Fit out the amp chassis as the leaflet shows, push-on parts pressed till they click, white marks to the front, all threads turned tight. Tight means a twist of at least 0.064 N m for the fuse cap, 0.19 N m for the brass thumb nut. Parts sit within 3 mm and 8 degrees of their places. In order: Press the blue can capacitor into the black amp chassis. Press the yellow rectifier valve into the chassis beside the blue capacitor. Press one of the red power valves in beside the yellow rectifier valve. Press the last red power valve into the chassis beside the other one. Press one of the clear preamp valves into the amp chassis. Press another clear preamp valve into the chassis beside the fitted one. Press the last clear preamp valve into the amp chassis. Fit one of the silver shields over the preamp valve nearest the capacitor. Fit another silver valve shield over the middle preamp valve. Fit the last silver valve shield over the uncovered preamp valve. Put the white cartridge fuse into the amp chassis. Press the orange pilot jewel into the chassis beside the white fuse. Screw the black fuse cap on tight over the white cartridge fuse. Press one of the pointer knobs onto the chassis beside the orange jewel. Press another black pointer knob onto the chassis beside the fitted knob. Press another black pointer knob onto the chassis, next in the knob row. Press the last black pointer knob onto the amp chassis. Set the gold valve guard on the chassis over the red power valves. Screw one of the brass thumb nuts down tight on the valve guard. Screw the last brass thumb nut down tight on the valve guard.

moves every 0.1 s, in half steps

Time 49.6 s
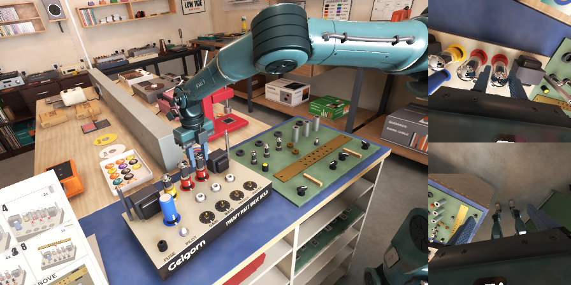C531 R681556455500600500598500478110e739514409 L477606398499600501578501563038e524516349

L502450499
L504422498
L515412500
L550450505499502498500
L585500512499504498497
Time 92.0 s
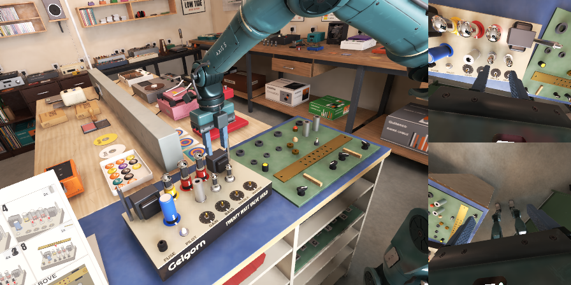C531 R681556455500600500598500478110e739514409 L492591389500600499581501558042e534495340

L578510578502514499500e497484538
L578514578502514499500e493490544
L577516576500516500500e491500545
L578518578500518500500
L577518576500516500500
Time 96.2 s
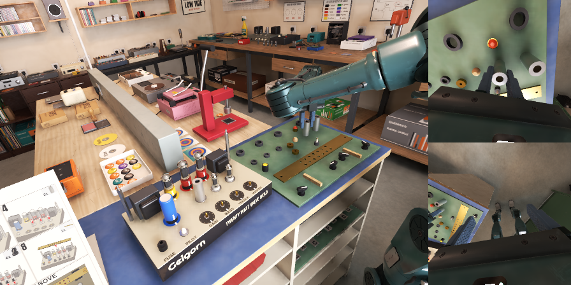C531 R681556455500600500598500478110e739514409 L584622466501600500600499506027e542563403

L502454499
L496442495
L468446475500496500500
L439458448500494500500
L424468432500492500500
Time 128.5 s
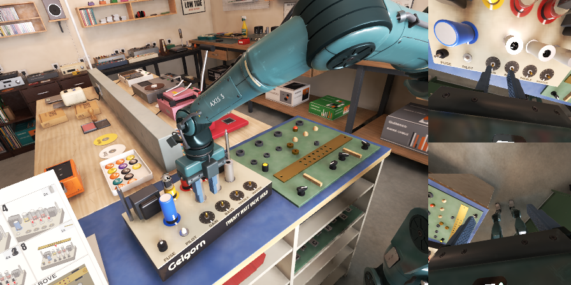C531 R681556455500600500598500478110e739514409 L486607363500600499578501563033e535508325

L576508579502502499500
L576508579
L575508581500502500500
L573508582
L573510582502504499500
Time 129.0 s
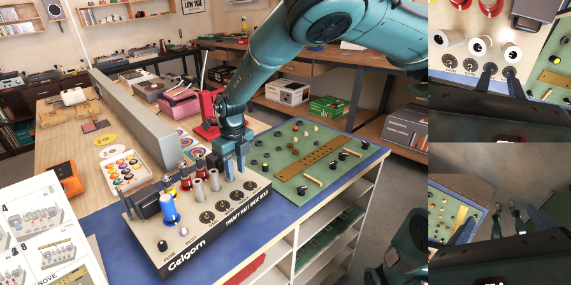C531 R681556455500600500598500478110e739514409 L506609384500600499579501562033e532502335

L573510582
L572510583500502500500
L572510583500502500500
L572510583
L570510583500502500500
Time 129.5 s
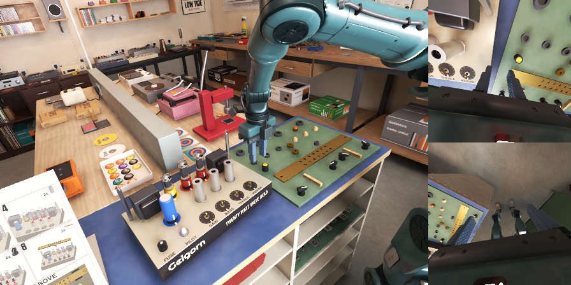C531 R681556455500600500598500478110e739514409 L525611405500600499580501560033e527505350

L569510586
L569510586502502499500
L567510587502502499500
L567512587
L567512587500502500500
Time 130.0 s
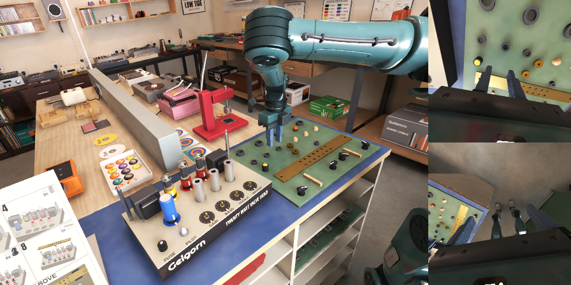C531 R681556455500600500598500479110e739514409 L543614428500600499581501558033e523518368

L565512588
L565512588500502500500
L563514588502502499500
L561514589502502499500
L561514589e537558582
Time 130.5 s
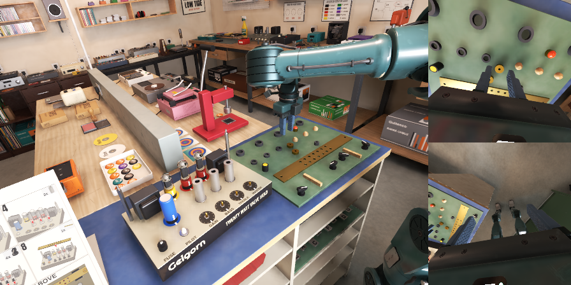C531 R681556455500600500598500478110e739514409 L560617451500600500582500557033e526537389

L560516590500502500500
L556518592
L553522586
L543524571
L529524549
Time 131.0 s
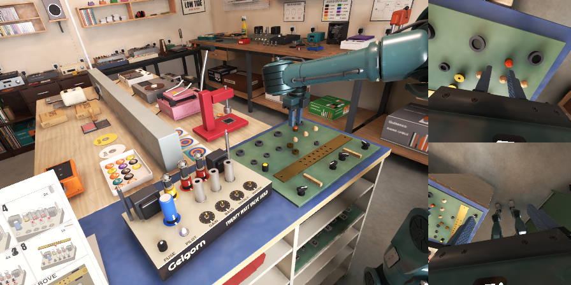C531 R681556455500600500598500478110e739514409 L574622472500600499583501556033e540550409

L515518524
L504508509
hold
hold
L500502500
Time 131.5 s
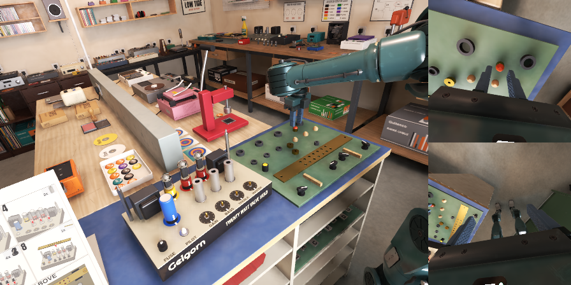C531 R681556455500600500598500479110e739514409 L577625477499600500583501556033e543551412

L498510501499500498500
L499520503
L499526503
L500528500
L500524500502500499500
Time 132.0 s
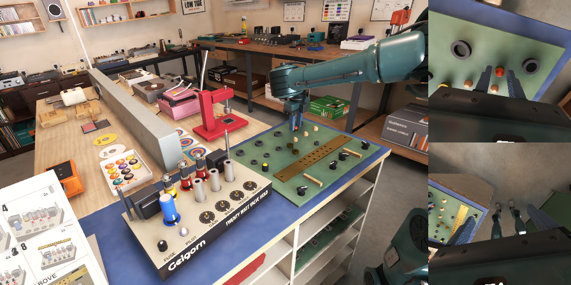C531 R681556455500600500598500478110e739514409 L576630477500600499583500556033e544554412

L500518500
L500510500
hold
hold
L500500500500500500476
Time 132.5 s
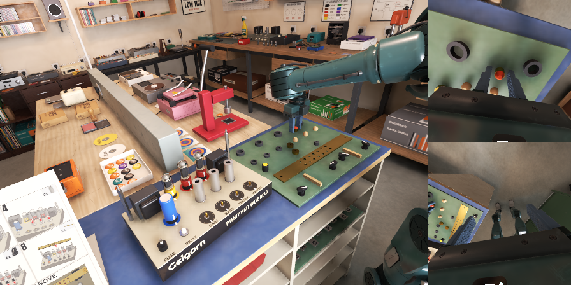C531 R681556455500600500598500478110e739514409 L576632477501600500583499556032e545555412

hold
hold
hold
hold
hold
L498480494
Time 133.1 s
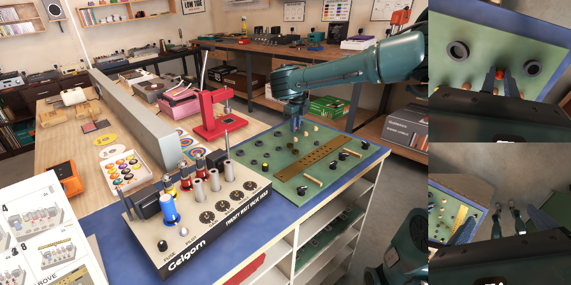C531 R681556455500600500598500478110e739514409 L576632477501600500583499556019e545555412

L494460485
L475450456
L458454426
L446464408
L442472403
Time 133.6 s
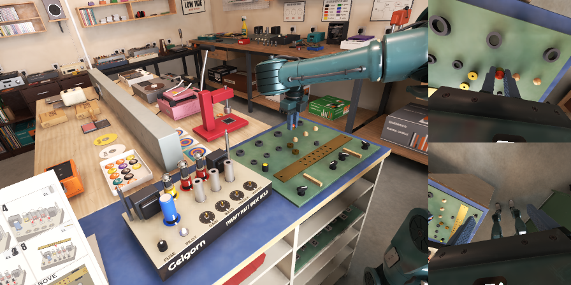C531 R681556455500600500598500479110e739514409 L567621461501600501583499556019e533546400

L440478404498498501500
L440482404
L438484404
L434484406500498500500
L432484405
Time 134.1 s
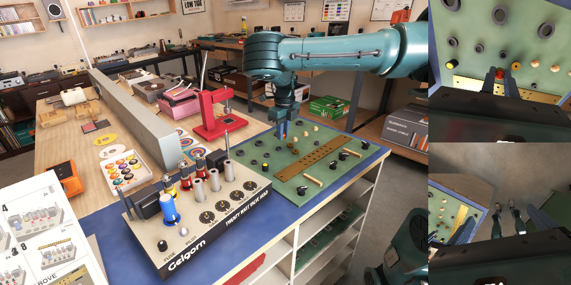C531 R681556455500600500598500478110e739514409 L551616436500600501582499557019e523527378

L433486407497498499500e496430417
L433488409497498499500
L432488409
L430488410498498501500
L428488411
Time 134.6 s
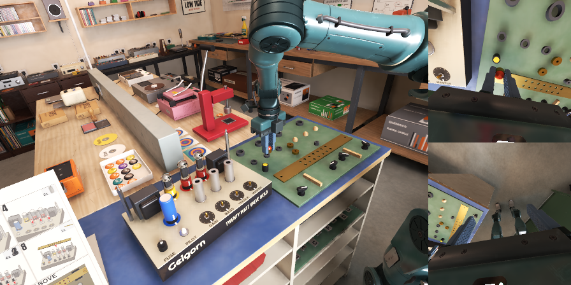C531 R681556455500600500598500478110e739515409 L533613412501600500581500559019e525509358

L428488411500496500500
L426488412e520466435
L427490414498498501500e518480440
L424492413498498501500
L425492414
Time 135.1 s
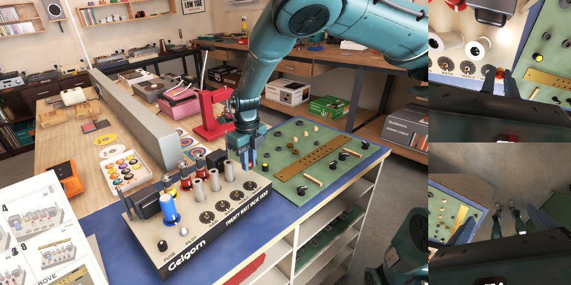C531 R681556455500600500598500478110e739514409 L513610389501600500579500561019e530501342

L423490415500498500500
L421492414
L419494417498498501500
L420496419498498501500
L420496419498498501500
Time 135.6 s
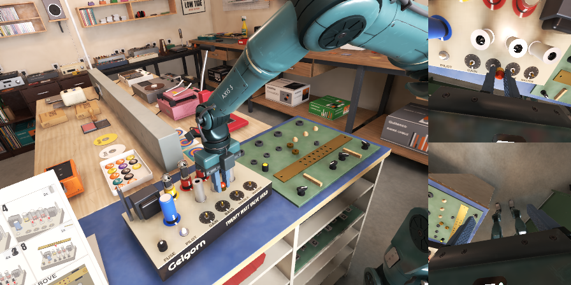C531 R681556455500600500598500478110e739514409 L492609367501600499578500562019e534504330

L418498419500498500500
L417502422500498500500
L417508426
L422514433
L442522450
